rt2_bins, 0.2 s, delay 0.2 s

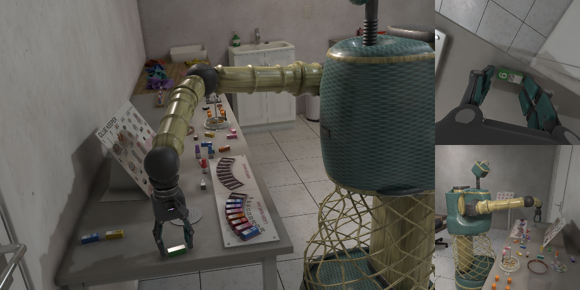R 769 272 827, 0 1 -100, 99 10 0, 61. Base. Camera 790 1151 1449, -17 -91 -38, -97 22 -9

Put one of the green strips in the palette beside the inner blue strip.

0 128 128 128 128 128 128 158 128 128 128
